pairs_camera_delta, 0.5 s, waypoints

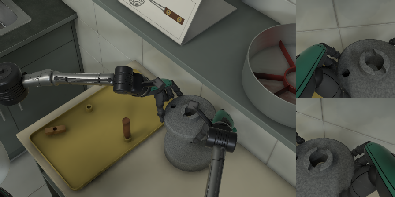R 167 84 1126, -35 29 89, 69 -57 45, 64, tips 4 -3 124, 10 106 122, 7 45 63, -10 43 56, -22 42 51. L 78 29 1175, 41 75 51, -51 66 -55, 60, tips 1 2 123, 10 -102 124, 7 -45 63, -10 -43 56, -22 -42 51. Base. Camera 1100, -1 -63 -77

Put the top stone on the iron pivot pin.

R: position x=-5 y=+2 z=-9 rotation rx=+0.6 ry=-1.0 rz=-0.5 grip=-15 thumb thumb_x=+11 thumb_y=+17 thumb_z=+3 index index_x=+5 index_y=-26 index_z=+5 middle middle_x=+0 middle_y=+0 middle_z=+0 ring ring_x=+0 ring_y=+0 ring_z=+0 little little_x=+1 little_y=-1 little_z=+0 | L: position x=+20 y=+16 z=-25 rotation rx=-0.3 ry=+4.0 rz=+1.9 grip=-15 thumb thumb_x=+15 thumb_y=-16 thumb_z=+4 index index_x=+5 index_y=+22 index_z=+4 middle middle_x=+0 middle_y=+0 middle_z=+0 ring ring_x=+0 ring_y=+0 ring_z=+0 little little_x=+0 little_y=+0 little_z=+0 | base forward=+0 left=+0 turn_left=+0.0
